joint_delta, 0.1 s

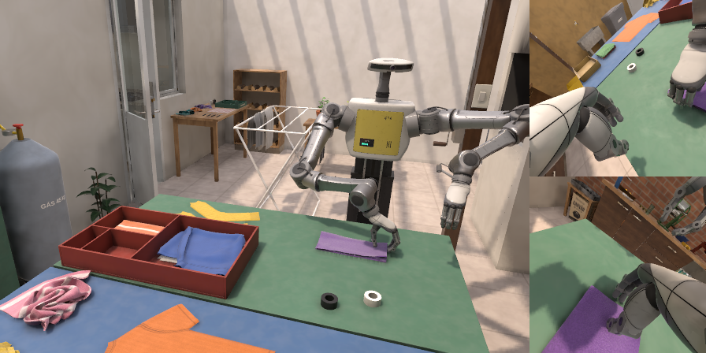R joints 50 21 -56 92 66 -66 -23, 589 75 833, 0 -2 -100, 2 100 -2, 39, tips 14 23 134, 25 78 135, 7 78 136, -11 79 132. L joints 84 79 -103 124 51 -44 69, 606 285 983, -9 2 -100, -96 25 9, 34, tips 14 -26 134, 25 -76 135, 7 -76 135, -12 -77 132. Torso joints 752. Base. Camera 1990 -1 1595, -90 -27 -34, -30 95 2

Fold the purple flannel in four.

R499499499498500501498499t500500500i500499500m500499500r500499500 L500500500500500500500501t500500500i500500500m500501500r500501500 B500500500
